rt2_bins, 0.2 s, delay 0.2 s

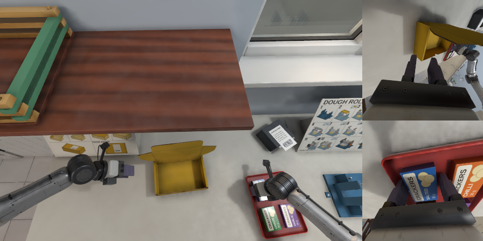R 291 -366 21, 0 0 -100, 17 -99 0, 72. L 344 210 159, 8 -64 -77, 10 -76 64, 28. Base. Head 0 63. Camera 223 0 846, 45 0 -89, 0 -100 0

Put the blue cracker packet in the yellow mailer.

0 128 128 128 128 128 128 106 128 128 128 128 128 128 178 128 128 128 128 128
